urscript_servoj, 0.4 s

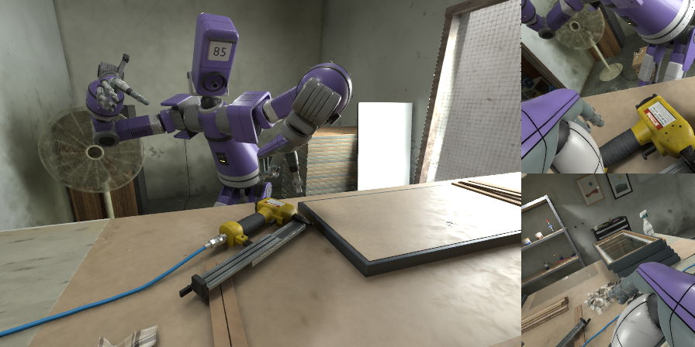R joints 100 43 -27 126 -93 74 -97, 430 -24 352, -15 83 -54, 98 20 4, 96, tips 15 -12 123, 21 106 124, 4 106 125, -13 107 122. L joints 7 116 8 78 -29 95 68, 390 440 159, -6 2 -100, 23 97 1, 70, tips 16 11 123, 15 -105 124, 6 -43 74, -10 -40 66. Torso joints 367. Camera 904 673 359, -84 -46 -29, -48 88 0
servoj([1.7507, 0.7533, -0.4694, 2.2003, -1.6304, 1.2967, -1.6878]) # right
rq_move(0) # right
set_thumb([0.015, -0.012, 0.123]) # right
set_index([0.021, 0.106, 0.124]) # right
set_middle([0.004, 0.106, 0.125]) # right
set_ring([-0.013, 0.107, 0.122]) # right
servoj([0.1221, 2.0320, 0.1311, 1.3555, -0.5097, 1.6661, 1.1903]) # left
rq_move(70) # left
set_thumb([0.016, 0.011, 0.123]) # left
set_index([0.015, -0.105, 0.124]) # left
set_middle([0.006, -0.043, 0.074]) # left
set_ring([-0.010, -0.040, 0.066]) # left
set_torso([0.367])

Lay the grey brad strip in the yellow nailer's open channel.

servoj([1.7584, 0.7514, -0.4690, 2.1979, -1.6284, 1.3003, -1.6856]) # right
servoj([0.1304, 2.0531, 0.1492, 1.3431, -0.4906, 1.6938, 1.2107]) # left
rq_move(65) # left
set_thumb([0.015, 0.012, 0.123]) # left
set_torso([0.365])
